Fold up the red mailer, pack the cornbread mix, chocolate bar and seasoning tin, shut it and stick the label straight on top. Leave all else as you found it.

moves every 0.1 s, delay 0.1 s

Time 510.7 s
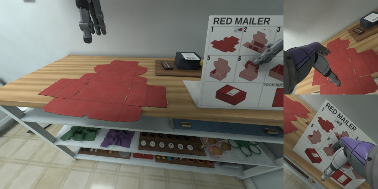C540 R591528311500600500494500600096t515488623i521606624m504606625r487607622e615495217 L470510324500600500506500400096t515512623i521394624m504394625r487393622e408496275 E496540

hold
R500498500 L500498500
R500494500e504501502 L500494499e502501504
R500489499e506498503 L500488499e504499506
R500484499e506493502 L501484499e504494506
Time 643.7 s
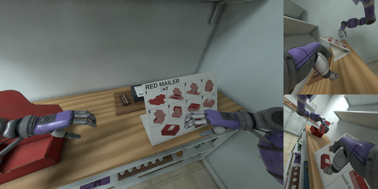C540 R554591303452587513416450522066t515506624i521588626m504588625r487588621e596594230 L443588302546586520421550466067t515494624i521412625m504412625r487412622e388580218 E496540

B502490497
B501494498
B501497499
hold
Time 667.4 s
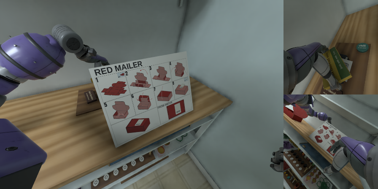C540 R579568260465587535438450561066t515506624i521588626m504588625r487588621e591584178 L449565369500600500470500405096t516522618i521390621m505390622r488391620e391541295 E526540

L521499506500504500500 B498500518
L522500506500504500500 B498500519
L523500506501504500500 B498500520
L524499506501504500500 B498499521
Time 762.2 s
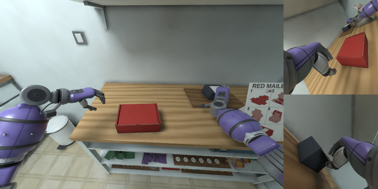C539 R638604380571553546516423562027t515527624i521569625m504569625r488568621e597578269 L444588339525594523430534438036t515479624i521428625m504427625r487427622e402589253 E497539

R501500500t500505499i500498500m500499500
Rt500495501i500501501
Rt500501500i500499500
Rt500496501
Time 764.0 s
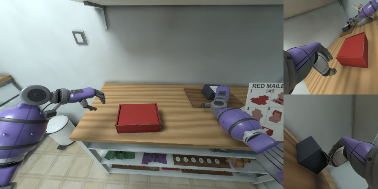C539 R639603381571553546516423562007t515537624i521558626m504559625r488556621e597578270 L444588339525594523430534438036t515479624i521428625m504427625r487427622e402589253 E497539

Rt500504500i500494500m500495500r500495500
Ri500499500m500495500
Rt500502499i500497499m500500499r500497500
Rt501508497i500494497m500499499
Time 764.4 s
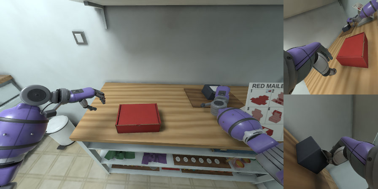C539 R639603381571553547516423562001t515539625i521556626m504553626r488551622e597578270 L444588339525594523430534438036t515479624i521428625m504427625r487427622e402589253 E497539

Rt501512495i500491496m500499498
Rt501513495i500490496m500497499
Ri499489496
Rt501510496
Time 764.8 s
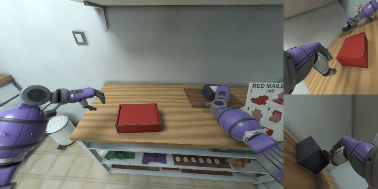C539 R639603381571553547516423562000t515542623i521556626m504553625r488549622e597577270 L444588339525594523430534438036t515479624i521428625m504427625r487427622e402589253 E497539

hold
Rm501497498
hold
R499500500
R499496499
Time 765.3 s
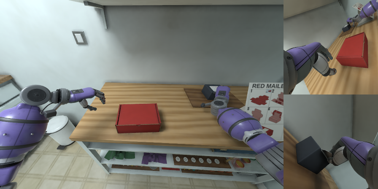C539 R639603381571553547516423562000t515542623i521556626m504553624r488549622e597578270 L444588339525594523430534438036t515479624i521428625m504427625r487427622e402589253 E497539

R499491498
R499484496
R498480494e513491492
R498477493t501507498i500494498
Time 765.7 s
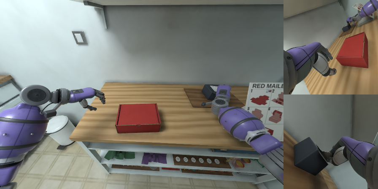C539 R639600380571553546516423562000t515543623i520554625m505553624r487550622e599577268 L444588339525594523430534438036t515479624i521428625m504427625r487427622e402589253 E497539

R497476493t501505499i500495498
R493474492
R489471492
R482471492
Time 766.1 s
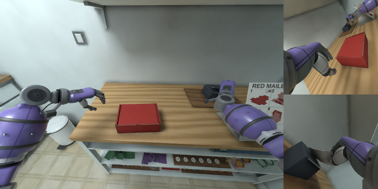C539 R637590377571553547516423562000t515542624i521554625m505554624r487549622e605573264 L444588339525594523430534438036t515479624i521428625m504427625r487427622e402589253 E497539

R476473492
R468477493
R464482494t501507498i500494498
R464487496t501509497e495502506
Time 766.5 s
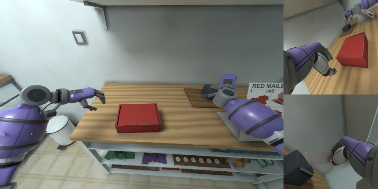C539 R627578374571553547516423562000t515542624i521554625m505554624r487549622e607571262 L444588339525594523430534438036t515479624i521428625m504427625r487427622e402589253 E497539

R470489497t502510496i499493497m500496498e495501507
R482494498t501507497i499493497
R492499499
R499500500
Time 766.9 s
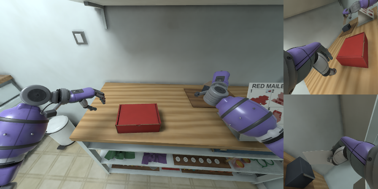C539 R615574372571553546516423562000t516543623i521554625m505554624r487549622e605572264 L444588339525594523430534438036t515479624i521428625m504427625r487427622e402589253 E497539

Ri500494498
hold
hold
R481501495500499499500
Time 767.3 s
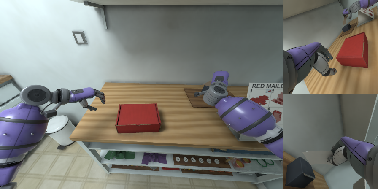C539 R614574372571553546516423562000t516542623i521554625m505553624r488549622e605572264 L444588339525594523430534438036t515479624i521428625m504427625r487427622e402589253 E497539

R461502489500498498500
R451503486500498497500
R450502486500498497500t502510496i499493497e487513506
R453503487500498497500e486512507
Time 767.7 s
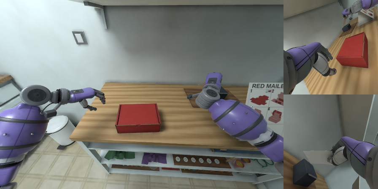C539 R601574369571551548513423562000t516542623i521554625m505553624r488549622e602576264 L444588339525594523430534438036t515479624i521428625m504427625r487427622e402589253 E497539

R453503487500498497500e483513507
R452503486501498498500t501509497e480515508
R453502486501498498500e478514509
R452503487500498497500e476515510
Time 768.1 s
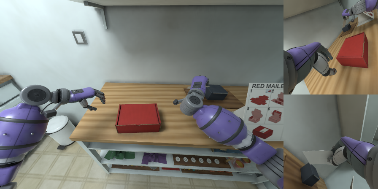C539 R581575363572548551508422562000t516542623i521554625m505553624r488549622e595581267 L444588339525594523430534438036t515479624i521428625m504427625r487427622e402589253 E497539

R453502487500498497500e474513510
R451503486500498498500e472514510
R452502486500498498500e471512510
R453503487500498497500
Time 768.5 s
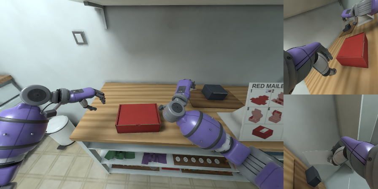C539 R560576357572545553503422562000t516542623i521554625m505553624r488549622e585587271 L444588339525594523430534438036t515479624i521428625m504427625r487427622e402589253 E497539

R452503487500498497500
R452503487500498498500
R452502486500497498500e461515500
R452502486500497497500e459515497
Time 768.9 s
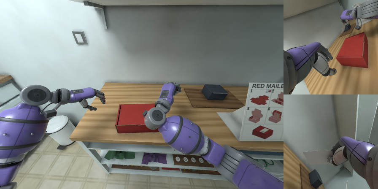C539 R540577352572542555498422562000t516542623i521554625m505553624r488549622e571592275 L444588339525594523430534438036t515479624i521428625m504427625r487427622e402589253 E497539

R453503487500498497500e457515492
R454503487501498497500e459511494
R453503486500498498500
R453503487500498498500
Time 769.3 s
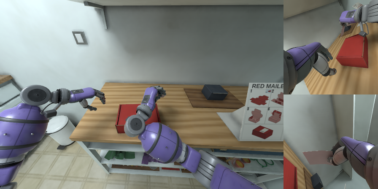C539 R520578346571539558493422562000t516542623i521554625m505553624r488549622e553598273 L444588339525594523430534438036t515479624i521428625m504427625r487427622e402589253 E497539

R452502487500497498500
R453503487500497497500e468493505
R457502487500498498500e474486514
R473501492500499499500e485487514
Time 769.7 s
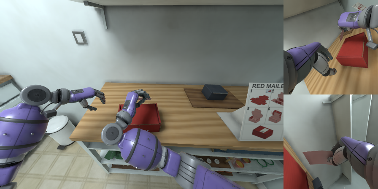C539 R500579341571537561488422561000t516542623i521554625m505553624r488549622e538598273 L444588339525594523430534438036t515479624i521428625m504427625r487427622e402589253 E497539

R490501497e495493509
Rm500495497e501497505
hold
hold
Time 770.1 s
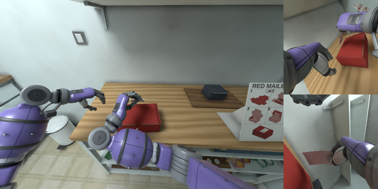C539 R492579339571536561487422561000t516542623i521554625m505553624r488549622e534594277 L444588339525594523430534438036t515479624i521428625m504427625r487427622e402589253 E497539

hold
R500505500 L504498503497504503500t500499500r500503500
R500511499500499501500e503500500 L508496506494508505500t500494500i500503500m500501500r500505500
R500514500e503500500 L510495508493510507500t500498500i500502500m500502500r500503500
